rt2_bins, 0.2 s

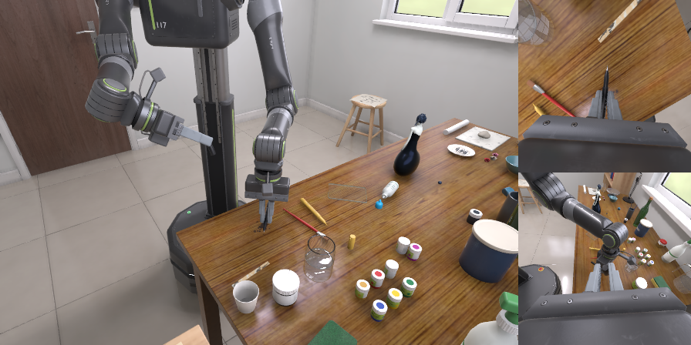R 551 203 307, -41 74 -53, 74 61 28, 14. L 511 340 63, 7 -1 -100, 5 -100 1, 9. Camera 1149 444 626, -83 -16 -54, -19 98 0

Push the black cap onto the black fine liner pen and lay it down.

0 128 127 146 127 151 118 255 126 120 161 119 96 104 254
